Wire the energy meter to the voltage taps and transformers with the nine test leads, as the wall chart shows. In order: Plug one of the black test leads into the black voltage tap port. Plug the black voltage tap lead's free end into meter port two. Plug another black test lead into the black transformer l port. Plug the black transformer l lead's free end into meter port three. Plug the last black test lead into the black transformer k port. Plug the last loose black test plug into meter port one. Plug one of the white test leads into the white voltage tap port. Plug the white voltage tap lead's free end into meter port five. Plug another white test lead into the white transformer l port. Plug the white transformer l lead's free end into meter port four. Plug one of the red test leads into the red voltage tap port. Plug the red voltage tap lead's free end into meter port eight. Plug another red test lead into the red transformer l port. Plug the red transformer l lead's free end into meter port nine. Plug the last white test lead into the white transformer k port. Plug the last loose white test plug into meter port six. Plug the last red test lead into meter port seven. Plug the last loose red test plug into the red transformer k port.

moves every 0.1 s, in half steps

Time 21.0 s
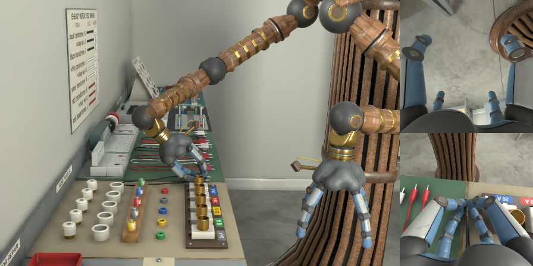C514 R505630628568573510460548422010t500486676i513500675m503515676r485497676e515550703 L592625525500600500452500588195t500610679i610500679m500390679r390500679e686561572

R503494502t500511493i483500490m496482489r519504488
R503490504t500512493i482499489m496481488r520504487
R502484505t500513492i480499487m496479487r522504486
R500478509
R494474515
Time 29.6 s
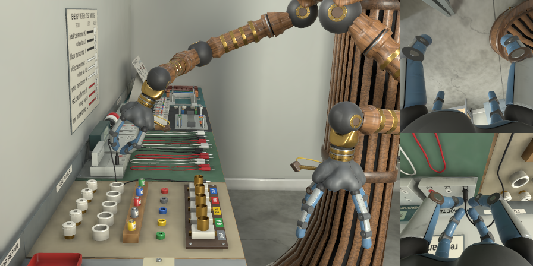C514 R434610641453588495442465427012t500482673i515500672m500513671r487500671e503537742 L592625525500600500452500588195t500610679i610500679m500390679r390500679e686561572

R546426487503496474500t500502499i497500499m500497499r503500499
R566448480505494466500t500510495i487500492m500486492r514500492
R578472475507494463500t500497503i506500504m500507504r492500504e492480461
R583492473507496463500t500492505e496490457
R583500475505496462500i513501507e500500454
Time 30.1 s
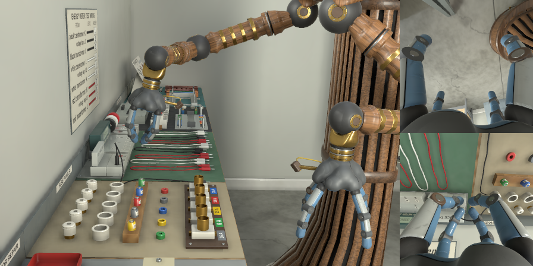C514 R452601635480598497438485423022t500478678i520500677m500520677r480500677e500530736 L592625525500600500452500588195t500610679i610500679m500390679r390500679e686561572

R583506475505494462500e503506454
R583506475505494462500e505508450
R583510475505494462500e508512448
R580512476507494463500e512514445
R578516475507496463500e513516443
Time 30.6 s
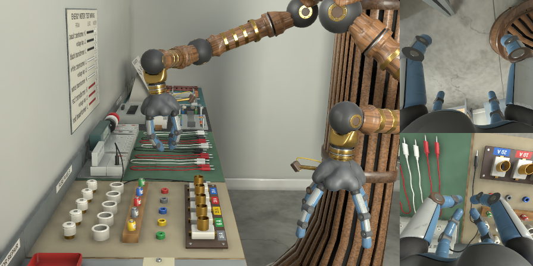C514 R477604627518598503442513420032t500474679i526500679m500525679r474500679e502533724 L592625525500600500452500588195t500610679i610500679m500390679r390500679e686561572

R574518474505496466500e514518446
R569520479504496472500e517520457
R563520482503498479500e517520466
R545516488501498489500
R532512492500498496500
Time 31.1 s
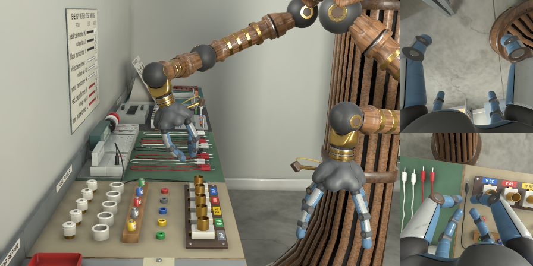C514 R493609622537593507448526419032t500474679i526500679m500525679r474500679e506538714 L592625525500600500452500588195t500610679i610500679m500390679r390500679e686561572

R517506498
hold
hold
hold
R514498503500502500500
R528500507500504500500
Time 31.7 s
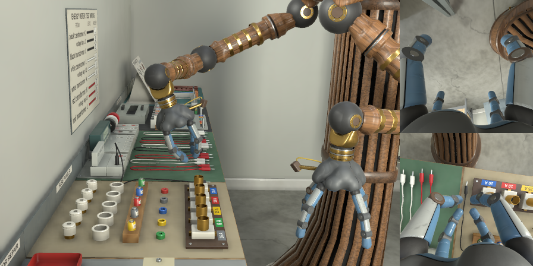C514 R495610621537593507448527419032t500474679i526500679m500525679r474500679e506540714 L592625525500600500452500588195t500610679i610500679m500390679r390500679e686561572

R540508511499508497500
R543518513499510497500
R540538511499512497500
R530556508500514496500e518534512
R518564505500510496500e515526502
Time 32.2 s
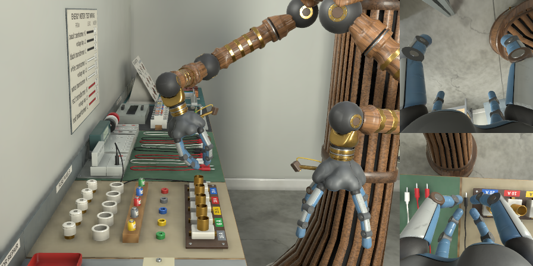C514 R505618623540592503441528425032t500474679i526500679m500525679r474500679e510549721 L592625525500600500452500588195t500610679i610500679m500390679r390500679e686561572

R507560504
R505550503500502500500
R503538502
R502524501
R501514503
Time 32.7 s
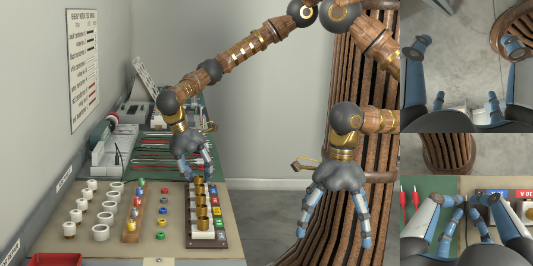C514 R506631623541591502439529426029t500474679i526500679m500523678r474500679e513553719 L592625525500600500452500588195t500610679i610500679m500390679r390500679e686561572

R503508504m499503501
Rm499506502
Rm498507503
Rt500503500i498500500m499503503r502500500
R503504502t500505500i495500500m499500502r504500500
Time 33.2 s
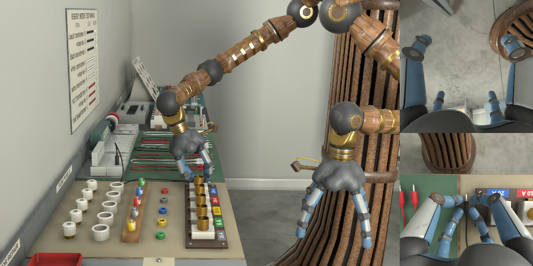C514 R506632624541591502439528426025t500476679i525500679m501520677r476500678e513554720 L592625525500600500452500588195t500610679i610500679m500390679r390500679e686561572

Rt500505500m499499502
Rt500506500i495500500m499498502r504500501
R506502501t500505500i495500500m499503502r504501501
Rt500506500i495500500m499504501r498501501
Rt500506500i495500500r497501500
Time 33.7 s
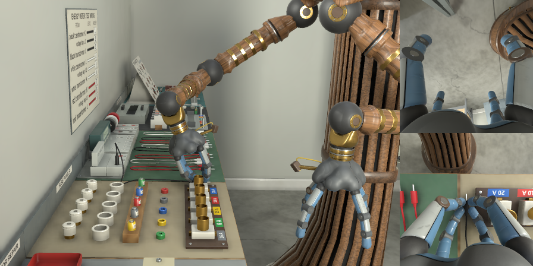C514 R506632624540591502439528426016t500484679i518500679m501519678r480499679e513554720 L592625525500600500452500588195t500610679i610500679m500390679r390500679e686561572

Ri494500500r497501500
Rt500501499i498500499m499500501r502501500
Rt500503497i495500496m500496498r507501497
Rt500504497i495500496m500494498r509501497
hold
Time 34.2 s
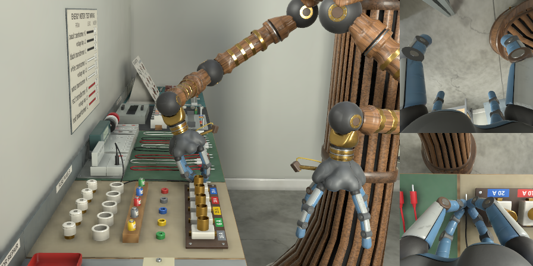C514 R506632624541591502439528426010t500488678i513500677m501517677r481499678e513554720 L592625525500600500452500588195t500610679i610500679m500390679r390500679e686561572

R503502502r506501497
R503504502m498496498
Rr506502497
R505506503
Ri496499498
hold
R505504503
R504498505
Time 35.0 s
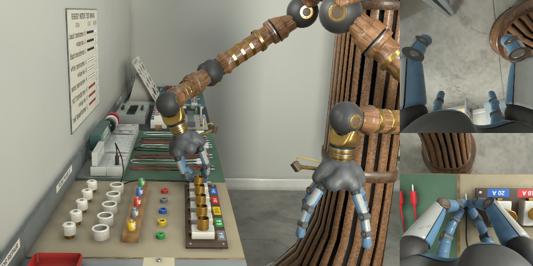C514 R506632623541591502439529426009t500488678i513501677m502517677r482498678e513554719 L592625525500600500452500588195t500610679i610500679m500390679r390500679e686561572

R507490508
R507480520
R508474534500498500500t500501500i499499500m498498499r503502499
R508474552499494497500e494498544
R509478567501492494500i499499499r504502498e494498552
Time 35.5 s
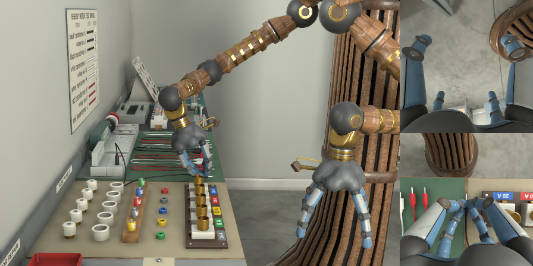C514 R507628629541591502440529425009t500489678i512501677m502517677r482498678e513554727 L592625525500600500452500588195t500610679i610500679m500390679r390500679e686561572

R509484578502488492500e499502556
R513490585502486492500i498499498m498497498e504506559
R513496580501488494500t500502498i497499498m498496497r505502497e507508557
R512500573501490494500e509508550
R511506559m498496498e510508540
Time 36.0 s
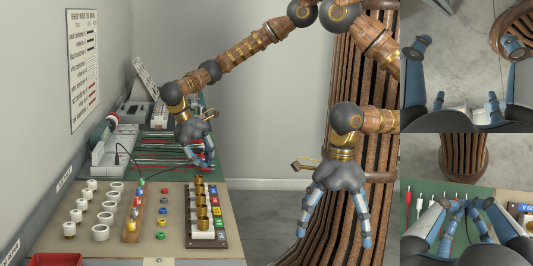C514 R510626652545589507450532419008t500489677i512501676m502517677r482498677e514556745 L592625525500600500452500588195t500610679i610500679m500390679r390500679e686561572

R507510545r505502498e509508530
R505512528t500501500i498499499m498497499r504502498
R503510515t500499501i500499501m498499500r502502500
R503506506i500499500r502502499
hold
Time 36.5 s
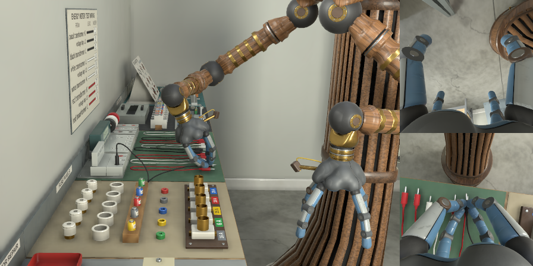C514 R511629658546588508451533419010t500488678i513501677m502518678r482499678e516558750 L592625525500600500452500588195t500610679i610500679m500390679r390500679e686561571

hold
R501498503
R501498503501500498500
R499500502502500488500t500498500i501499501m498499500r501501500
R496502500503500479500t500494501i505499502m498501501r499501501e483482468
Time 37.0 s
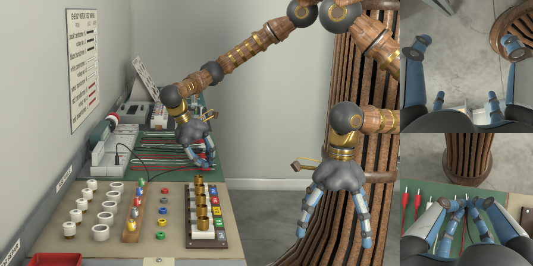C514 R511629659550586509452536420011t500488678i513500677m502518678r482499678e516558748 L592625525500600500452500588195t500610679i610500679m500390679r390500679e686561571

R494504499505500475500t500492501i507500502m498502501r497501501e476470461
R493506501505500475500i507500501m497503501r497502501
R495510502504500480500e490490460
R497512501503500486500t500501500i499500500m497500500r501502500e491488467
R499508502502500492500t500505498i493500497m499494497r506501497e494492478
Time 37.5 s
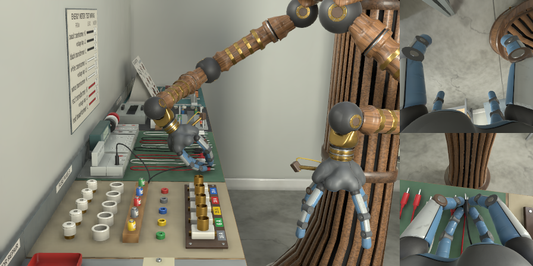C514 R510630658566574512461548421021t500480679i520500679m500521679r479499679e512553739 L592625525500600500452500588195t500610679i610500679m500390679r390500679e686561572

R501502503499500497500t500508496i488500494m500488494r511501494
Rt500499501i501500501m500499501r501501501
R501496503r499501502
R502494501t500501500i499500500m499498499r502501499
R502488501t500507496i491500495m499490494r510501494
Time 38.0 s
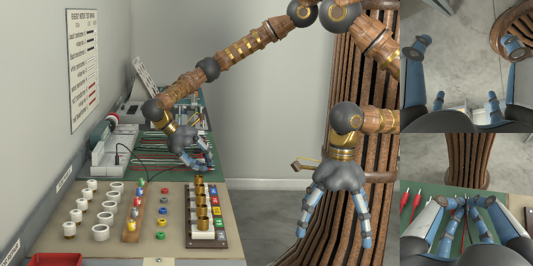C514 R510630658568573512462548421018t500482679i518500678m501519679r481499679e512553738 L592625525500600500452500588195t500610679i610500679m500390679r390500679e686561572

R502482505t500512493i483500490m499482489r518501489e493488505
R500478509t500509495i487500492m499485491r515501491e486478508
R494476515t500509495i486500492m498484491r515502491e483470511
R488472518t500509494i485500490m498484490r516502490e484472512
R478470520t500510494m498483490e487476511
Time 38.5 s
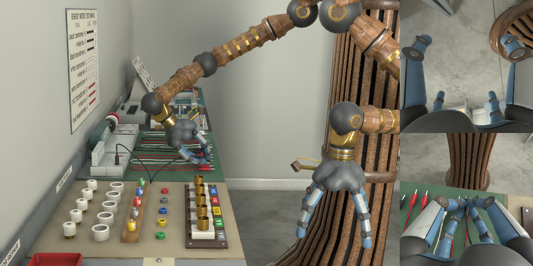C514 R509625660567573512462548421011t500486677i513500676m502516677r485498677e508547742 L592625525500600500452500588195t500610679i610500679m500390679r390500679e686561572

R472474521i484500490r517502490e484472507
R482482515t500510494r517503489e487478502
Ri483500490m498482489r518503489
Rt500511493i483500489
Rm498481488r519503488
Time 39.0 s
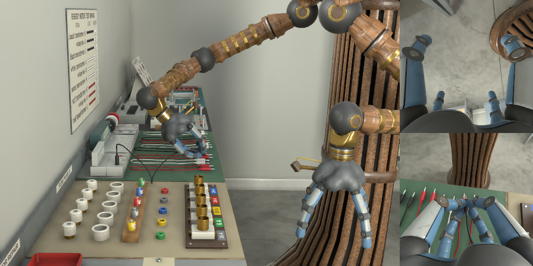C514 R504621663567573512462548421010t500486676i513500676m502516676r485498676e506543743 L592625525500600500452500588195t500610679i610500679m500390679r390500679e686561572

Ri482500488
Rt500512493i481500488m497480488r520503488
R501496503t500512492i481500487m497479487r521503487
R496486503i480499487r521503486
R488472505499500502500t500513492i480499486r522503486
R470464513499500506500i479499486m497478486e484466507
R452460521499502511500r523504485e473440512
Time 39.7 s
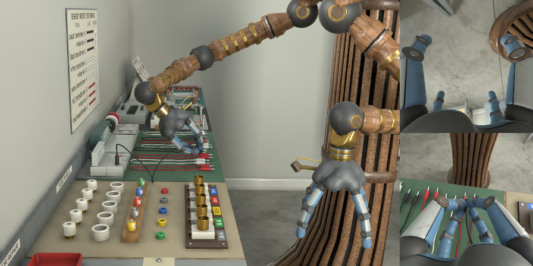C514 R500616664566574512461547421010t500486676i513500676m502516676r485498676e504540745 L592625525500600500452500588195t500610679i610500679m500390679r390500679e686561572

R439460523497502521500e476436528
R435464526495502529500e486448542
R433468527494504536500e490456547
R432472524493504537500e494460544
R433474522494504536500e497464542
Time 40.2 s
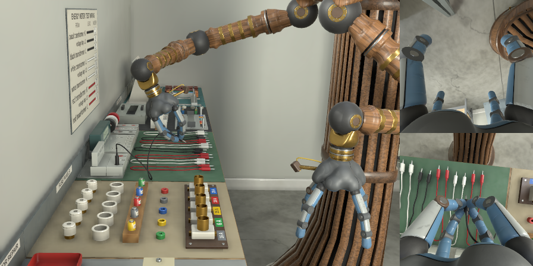C514 R481608671543590507448531421010t500486676i513500676m502516676r485498676e500525756 L592625525500600500452500588195t500610679i610500679m500390679r390500679e686561572

R433476522494504536500
R433480522493504537500e505486541
R433480522495504538500
R432482524496504537500
R432484524494504536500
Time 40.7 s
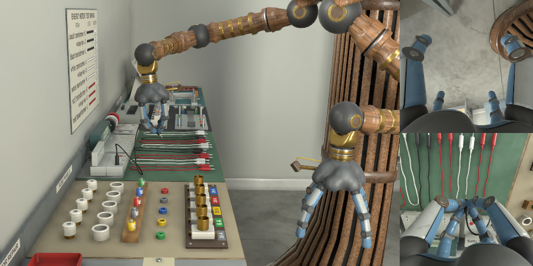C514 R463603675514599502439510422010t500486676i513500676m502516676r485498676e501519767 L592625525500600500452500588195t500610679i610500679m500390679r390500679e686561572

R434488525493504537500
R433490527495504538500e511488538
R433492527495504538500e509490533
R434494525493504537500e513498535
R434498528493504537500e516506534
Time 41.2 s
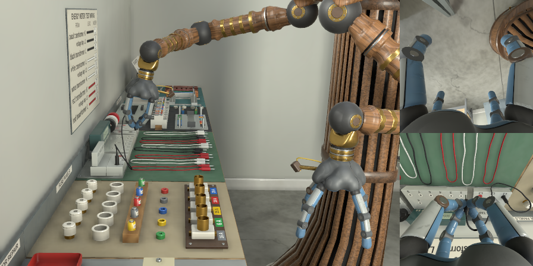C514 R440600682476597496437481424010t500486676i513500676m502516676r485498676e504517777 L592625525500600500452500588195t500610679i610500679m500390679r390500679e686561572

R433504529494502536500t500514491i478500485m498476485r523502485e515514527
R430520532495502534500e516526520
R431536530496502528500e515534510
R447548526497502517500e510534499
R468554517e507530492
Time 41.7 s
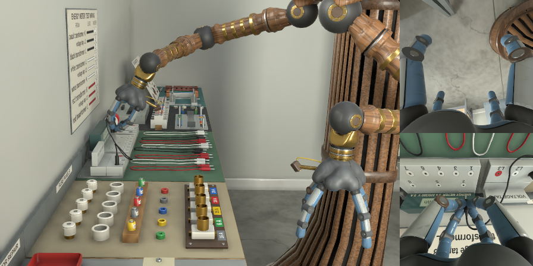C514 R421606690452588493443463427009t500486676i513500676m502515676r485498676e508523781 L592625525500600500452500588195t500610679i610500679m500390679r390500679e686561572

R488546509e505526491
R498532503e504520493
R503516502e501510494
hold
hold
